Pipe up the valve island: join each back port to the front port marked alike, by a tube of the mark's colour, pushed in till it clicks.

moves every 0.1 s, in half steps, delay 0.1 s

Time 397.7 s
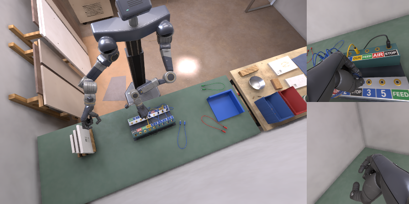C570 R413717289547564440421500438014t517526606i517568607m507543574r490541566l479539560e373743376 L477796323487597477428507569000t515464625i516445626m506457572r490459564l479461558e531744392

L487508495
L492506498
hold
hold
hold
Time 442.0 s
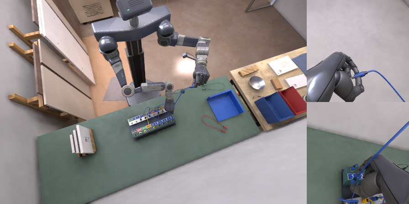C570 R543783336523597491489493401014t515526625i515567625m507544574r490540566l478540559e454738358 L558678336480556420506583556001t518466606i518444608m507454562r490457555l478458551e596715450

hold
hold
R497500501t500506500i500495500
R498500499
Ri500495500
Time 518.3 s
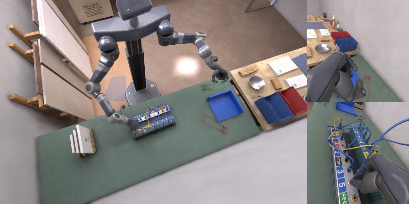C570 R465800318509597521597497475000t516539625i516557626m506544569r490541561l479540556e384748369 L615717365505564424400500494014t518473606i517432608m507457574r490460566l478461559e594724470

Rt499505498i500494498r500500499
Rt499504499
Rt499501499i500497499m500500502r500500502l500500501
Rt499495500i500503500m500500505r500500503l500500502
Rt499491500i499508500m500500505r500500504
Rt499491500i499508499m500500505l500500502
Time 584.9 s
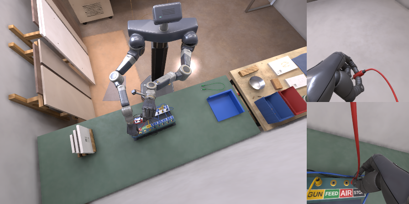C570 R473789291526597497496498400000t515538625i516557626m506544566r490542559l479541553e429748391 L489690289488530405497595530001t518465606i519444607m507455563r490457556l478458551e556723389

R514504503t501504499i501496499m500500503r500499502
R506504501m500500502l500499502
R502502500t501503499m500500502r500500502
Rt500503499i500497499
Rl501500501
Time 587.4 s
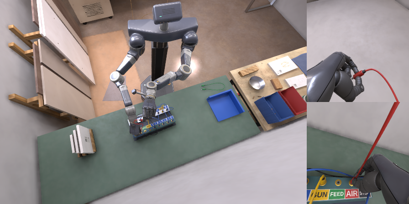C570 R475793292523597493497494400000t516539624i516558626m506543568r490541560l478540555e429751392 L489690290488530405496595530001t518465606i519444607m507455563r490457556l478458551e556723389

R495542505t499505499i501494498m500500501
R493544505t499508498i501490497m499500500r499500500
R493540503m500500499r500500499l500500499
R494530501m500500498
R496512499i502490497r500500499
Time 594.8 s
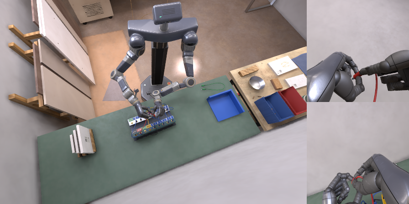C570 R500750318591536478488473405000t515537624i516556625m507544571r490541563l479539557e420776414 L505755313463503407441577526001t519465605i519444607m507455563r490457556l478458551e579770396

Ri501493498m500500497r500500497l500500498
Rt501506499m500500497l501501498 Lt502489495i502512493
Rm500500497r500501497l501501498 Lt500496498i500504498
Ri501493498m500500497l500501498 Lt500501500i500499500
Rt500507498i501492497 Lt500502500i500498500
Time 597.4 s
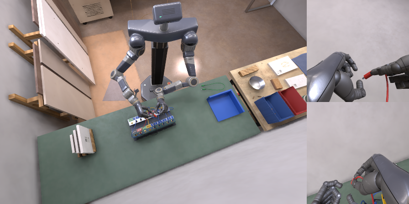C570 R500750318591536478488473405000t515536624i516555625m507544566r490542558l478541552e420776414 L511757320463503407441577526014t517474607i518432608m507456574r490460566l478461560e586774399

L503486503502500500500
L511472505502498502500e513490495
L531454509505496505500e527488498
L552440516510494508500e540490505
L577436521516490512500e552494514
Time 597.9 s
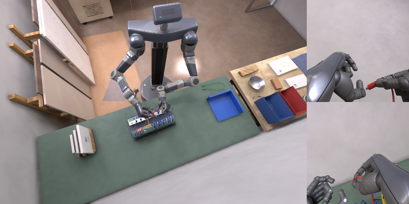C570 R500751318591536478488473405000t515536624i516555625m507544566r490542558l478541552e420776414 L516749321465505406438574527014t517474607i518432608m507456574r490460566l478461560e589773399

L595440525521488515500e557500521
L607450526523488515500e560502526
L613462527523488515500e559502530
L615470528523486517500e556506535
L617476528525486518500e551502536
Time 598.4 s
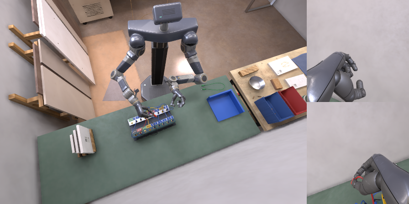C570 R500750318591536478488473405000t515536624i516555625m507544566r490542558l478541552e420777414 L545736328474521406425557534014t517474607i518432608m507456574r490460566l478461560e605772405

L619482529525486518500e551500538
L619484529523486517500e548500540
L619488527523486517500e547498539
L619494527525486516500e544496541
L619498527525486516500e542494542
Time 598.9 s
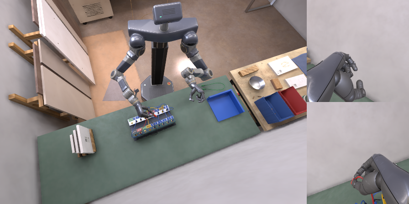C570 R500751318591536478488473405000t515536624i516555625m507544566r490542558l478541552e420776414 L580733335480538410413535534014t517474607i518432608m507456574r490460566l478461560e619772416

L619500527525486518500e538494541
L619502527525486518500e536492539
L619506527525488518500e534492540
L619514527523488517500e530494542
L615522526523488515500e524498540
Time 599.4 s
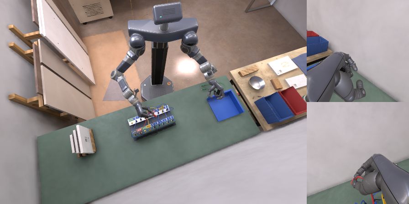C570 R500750318591536478488473405000t515536624i516555625m507544566r490542558l478541552e420776414 L614735343483556419405512528014t517474607i518432608m507456574r490460566l478461560e629771427

L599528524518490512500e516504538
L580532520512492509500e510510537
L553528512507494504500
L527520506504496501500
L509512504
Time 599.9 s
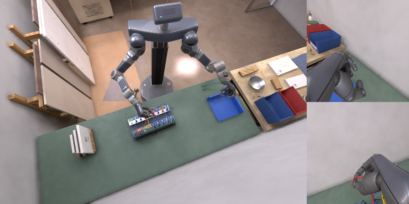C570 R500750318591536478488473405000t515536624i516555625m507544566r490542558l478541552e420776414 L637743348483564425402500522014t517474607i518432608m507456574r490460566l478461560e633773437

L502502502
hold
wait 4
L496498499
hold
hold
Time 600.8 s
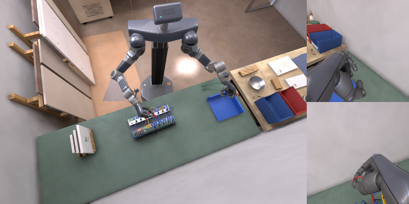C570 R500750318591536478488473405000t515536624i516555625m507544566r490542558l478541552e420776414 L637744348483564425402500522014t517474607i518432608m507456574r490460566l478461560e633773438

hold
R496498507502500502500
R496500516504500509500
R498508528508500520500e475472503
R498522538512500529500e470464504
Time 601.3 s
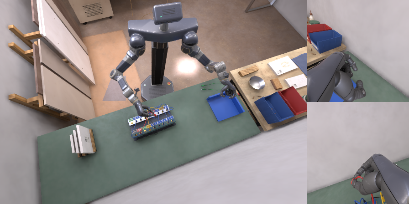C570 R500751321587544479490475404000t515536624i516555625m507544566r490542558l478541552e417773414 L637744348483564425402500522014t517474607i518432608m507456574r490460566l478461560e633773438

R497542540514502538500i501494498r500500501l501500501e473462500
R498560538516502547500t500508498i501492498m500500499l501500500e479458493
R499570533520502550500t501509498i502491497m500500498r499501499l500501499e488454481
R501576525520502550500t501510497i502490496e496452470
R502580517518502547500t501509498i502491497m500501498r500501498e506456462
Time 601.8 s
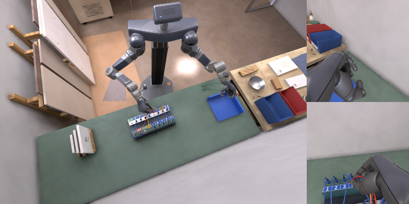C570 R499767330564576487495486401000t515537624i517555625m507544565r490542558l478541552e413765413 L637744348483564425402500522014t517474607i518432608m507456574r490460566l478461560e633773438

R504580511517502545500t500506498i500494498m500500499r500500499e517464459
R503580507514502538500m500500501r500500501l501500501e523476462
R501576504510502527500r500499501l501499501
R500564502507500516500m500500502
R500548502
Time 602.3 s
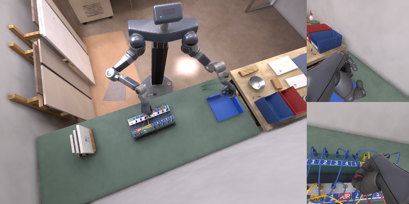C570 R499789333534594497496498400000t515537624i516555626m507545565r490542558l479541553e416758405 L637744348483564425402500522014t517474607i518432608m507456574r490460566l478461560e633773438

R499532504502500502500
R498518502
R498508502
hold
hold
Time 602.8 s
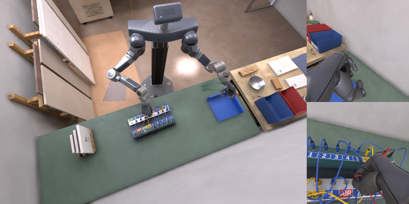C570 R499796333532595498496499400000t515537624i516555626m507545565r490542558l479541553e418761405 L637744348483564425402500522014t517474607i518432608m507456574r490460566l478461560e633773438

hold
R500502500497500495500
R504506501496500491500
R505508503496500489500e497514512
R509508504497500487500
R512506503
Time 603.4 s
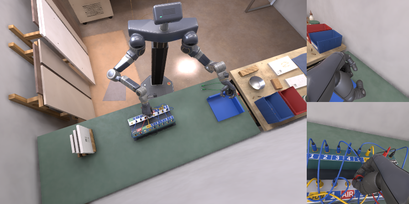C570 R500797333537593496496497400000t515537624i516555626m507545565r490542558l479541553e417764407 L637744348483564425402500522014t517474607i518432608m507456574r490460566l478461560e633773438

R512504503
R510502502
R506502501
hold
hold
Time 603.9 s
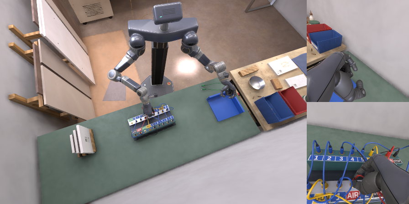C570 R503798334540591495496497400000t515537624i516555626m507545565r490542558l479541553e419766407 L637744348483564425402500522014t517474607i518432608m507456574r490460566l478461560e633773438

hold
R500502502
R500506502
R500510500
R500510500
R500510502501500506500
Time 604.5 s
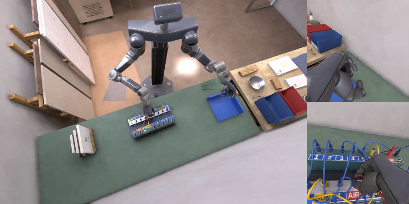C570 R504799333541591495496496400000t515537624i516555626m507545565r490542558l479541553e419766407 L637744348483564425402500522014t517474607i518432608m507456574r490460566l478461560e633773438

R500512502505500515500t500507498i501492497
R502510502507500522500t501508498i502491497m500500499
R502510500506500526500t500507498i501492497
R500514500506500520500i501493498m500500501e519478471
R498518502r500500501l500500501e509488486
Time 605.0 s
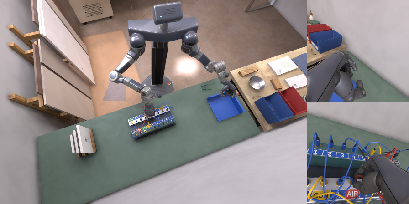C570 R504800334524597498497499400000t516537624i516555625m507545565r490542558l479541553e423761400 L638744348483564425402500521014t517474607i518432608m507456574r490460566l478461560e633773438

R493518503m500499502
R493516503502502502500r500500502
Rm500500501l500500501
hold
hold
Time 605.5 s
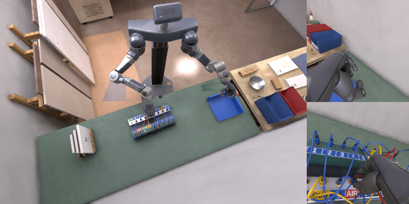C570 R504800334523597498496499400000t516537624i516555625m507544567r490542560l478541554e423760399 L637744348483564425402500522014t517474607i518432608m507456574r490460566l478461560e633773437

R495522503
R495526503
R493534505
R493540505
R493542503
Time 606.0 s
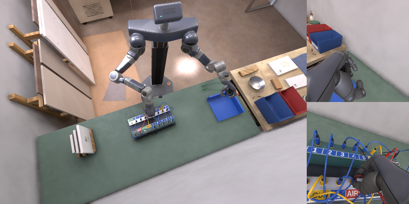C570 R504801334524597496496497400000t516536624i516555625m507544567r490542560l478541554e423761400 L637743349483564425402500522014t517474607i518432608m507456574r490460566l478461560e633773438

R491542502
R493532503
R496516499
R504492499t501509498i502490497
R506482501t502508498i502491497r500500499l501500499
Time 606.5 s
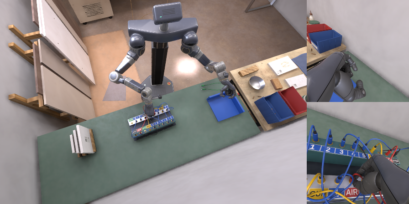C570 R503803334522597498496499400000t514540623i517553625m507544567r490542560l478541554e423762400 L637744348483565425402500522014t517474607i518432608m507456574r490460566l478461560e633773437

R503486503t501503499i501495498
Rt501504499
Rt501501500i500498499
Rl500500501
Rr500500501
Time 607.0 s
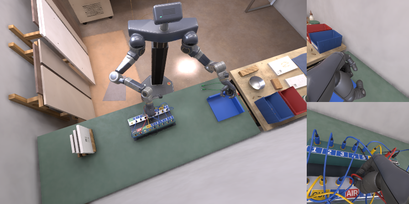C570 R504800334523597499496500400000t515540624i517552625m507544567r490542559l479541553e424760399 L637744348483564425402500522014t517474607i518432608m507456574r490460566l478461560e633773437

Rm500499501
hold
R498502502t500501500i500498500
Ri500499500m499500501r500499501l500499501
Rt501500500m499500502
Rr500499502l501499502
Rm500500502
Rt500499500i499500500r500500502
R498500500t500496500i499504500m500500502r500500502l500500502
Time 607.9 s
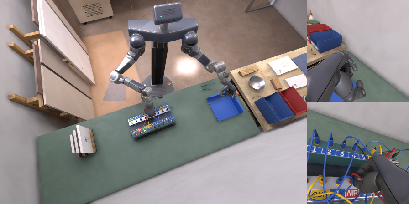C570 R504801334523597499496500400000t515539624i516553625m506543570r490541562l479539556e424761399 L637744348483564425402500522014t517474607i518432608m507456574r490460566l478461560e633773437

Rt500492500i499509500m500500502
Rt500492500i499510500m500500502r500500502
Ri499508500m500500502r500500502l500500502
Rm500500502
hold
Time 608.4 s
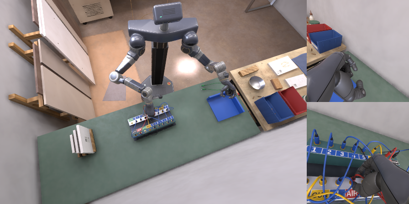C570 R504801334523597499496500400007t515531624i516562625m506544573r490541565l479539559e424761399 L637744348483564425402500522014t517474607i518432608m507456574r490460566l478461560e633773438

hold
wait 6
R502498502501500504500
R507496504502500511500e515478479
R510494502501500513500
R510494502500500510500
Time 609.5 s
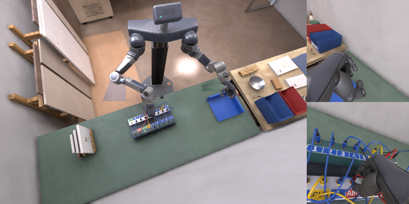C570 R505800334516599500496500400008t515531624i515563625m506544574r490541566l479539560e426757396 L637744348483564425402500522014t517474607i518432608m507456574r490460566l478461560e633773438

R506496501501500506500
Rt501499501
hold
hold
R498498502t500506500i500497500
hold
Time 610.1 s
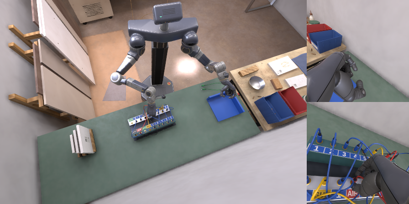C570 R506799334514599500496501400009t515530625i515563625m506544574r490541566l479539560e428756394 L637744348483564425402500522014t517474607i518432608m507456574r490460566l478461560e633773438

R498498502t500506500i500496501
Rt500505500i500496501
Ri500495500
Rt501505499i501495499
Rt500501499i500497499
